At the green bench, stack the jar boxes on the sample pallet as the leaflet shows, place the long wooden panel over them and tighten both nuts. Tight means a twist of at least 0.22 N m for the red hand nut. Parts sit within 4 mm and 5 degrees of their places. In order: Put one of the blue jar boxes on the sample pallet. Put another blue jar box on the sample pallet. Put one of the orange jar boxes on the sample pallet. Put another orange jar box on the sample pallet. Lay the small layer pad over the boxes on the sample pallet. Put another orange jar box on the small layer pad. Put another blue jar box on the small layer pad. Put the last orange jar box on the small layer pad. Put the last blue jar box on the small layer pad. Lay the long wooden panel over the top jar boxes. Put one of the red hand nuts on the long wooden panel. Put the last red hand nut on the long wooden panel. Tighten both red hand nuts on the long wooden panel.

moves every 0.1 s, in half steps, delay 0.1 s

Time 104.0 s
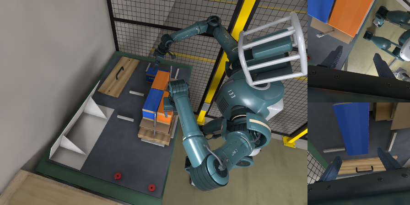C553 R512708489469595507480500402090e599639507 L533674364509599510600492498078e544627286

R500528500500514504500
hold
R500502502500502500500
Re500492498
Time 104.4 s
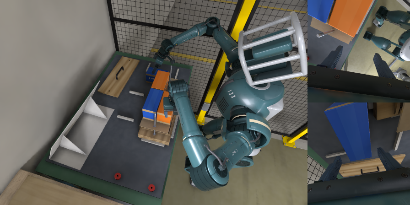C553 R512713490468594510471500404090e598641507 L533674364509599510600492498078e544627286

R500500500
hold
R500502500
R500512500
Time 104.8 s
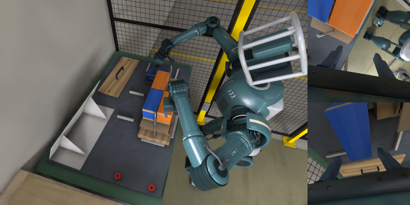C553 R512713490468594510471500404090e598640507 L533674364509599510600492497078e544627286

R500526500502500500500
R500540500
R502550500
R502544500
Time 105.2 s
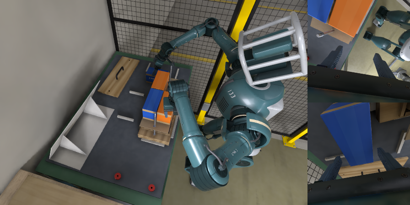C553 R512721490468594511471501404090e596643507 L533674364509599510600492498078e544627286

R500532500
R500516500
hold
R500500500
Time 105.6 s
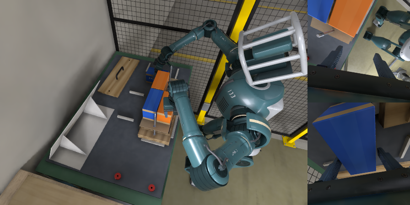C553 R512725490468594511471501404090e595645507 L533674364509599510600492498078e544627286

R500500500500500500483
hold
hold
hold
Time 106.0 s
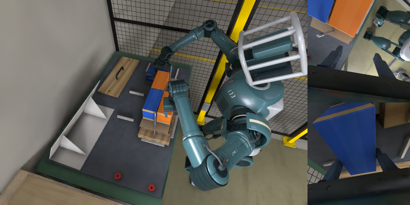C553 R512725490468594511471501404075e595645507 L533674364509599510600492498078e544627286

R500500500500500500497
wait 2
R500486500
R500470500
R498444498500490500500
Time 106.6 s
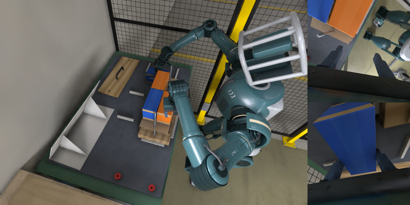C553 R512724490468594511471501404074e596645507 L533674364509599510600492498078e544627286

R500424496502480500500
R500408496502470500500
R500402494502466498500
R501398490504464500500
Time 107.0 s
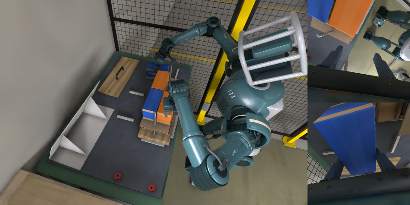C553 R512709489467594507484502401074e600640508 L533674364509599510600492498078e544627286

R503398488504464500500
R505400484502464500500
R506400480502464500500
R508402473504462500500e503466488
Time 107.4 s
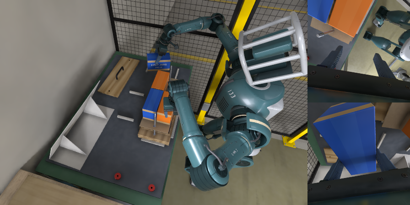C553 R512687487466594500511504401074e603635508 L533674364509599510600492498078e544627286

R511404465504462500500
R513410457502464500500
R518416447502464500500
R523428434502464500500
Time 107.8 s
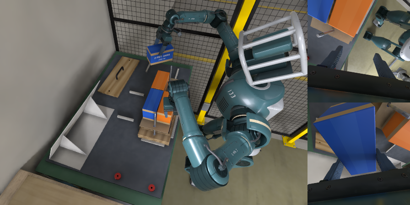C553 R514666479467594493538506408074e604628505 L533674364509599510600492498078e544627286

R528442422502464502500
R533458414504464502500
R535470411504464502500e497476484
R538482405502464502500
